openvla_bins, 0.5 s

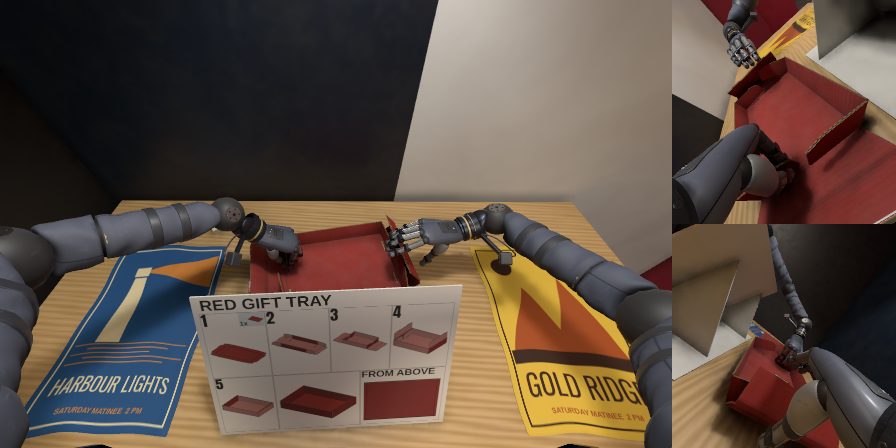R 182 84 672, -57 59 57, -81 -30 -50, 96, tips 15 -12 123, 21 106 124, 4 106 126, -13 107 121, -28 104 102. L -130 108 720, 0 65 76, -99 9 -8, 0, tips 15 -40 124, 18 -52 126, 4 -52 124, -12 -50 121, -27 -49 109. Base. Head 0 49. Camera 1441, 0 -66 -75

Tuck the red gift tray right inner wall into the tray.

128 128 128 128 128 128 255 128 128 128 128 128 128 128 128 128 128 128 128 128 128 128 128 128 128 128 128 128 0 127 128 128 129 126 129 128 127 130 128 128 128 128 128 128 128 128 128 128 128
